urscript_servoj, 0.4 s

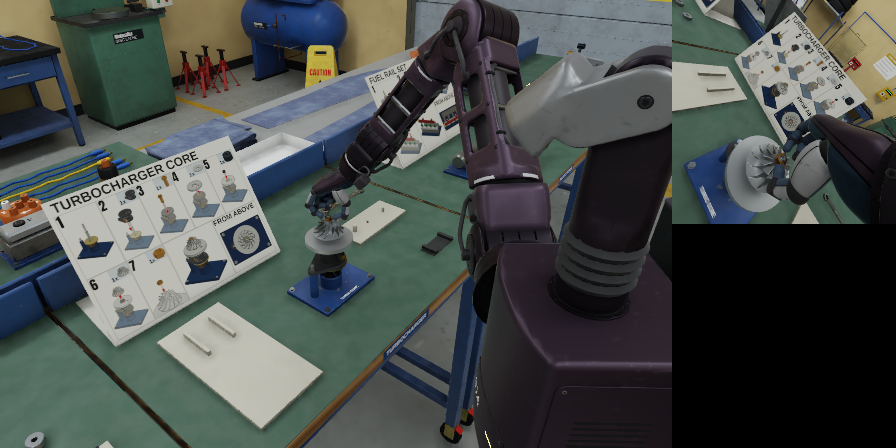R joints -2 139 -55 114 -124 -9 -105, 326 -503 175, -1 0 -100, 96 -27 0, 11, tips 15 23 91, 15 56 92, 5 36 62, -8 34 56, -18 33 50. Torso joints 687. Base. Camera 252 360 716, 6 -84 -54, -100 -5 -3
servoj([-0.0353, 2.4199, -0.9614, 1.9832, -2.1716, -0.1560, -1.8388])
rq_move(221)
set_thumb([0.015, 0.023, 0.091])
set_index([0.015, 0.056, 0.092])
set_middle([0.005, 0.036, 0.062])
set_ring([-0.008, 0.034, 0.056])
set_little([-0.018, 0.033, 0.050])
set_torso([0.687])
set_base([0.000, 0.000, 0.0000])

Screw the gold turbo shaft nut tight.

servoj([-0.0602, 2.4174, -0.9738, 1.9412, -2.2696, -0.2588, -1.8191])
set_thumb([0.015, 0.023, 0.090])
set_middle([0.005, 0.037, 0.062])
set_base([0.000, 0.000, 0.0001])
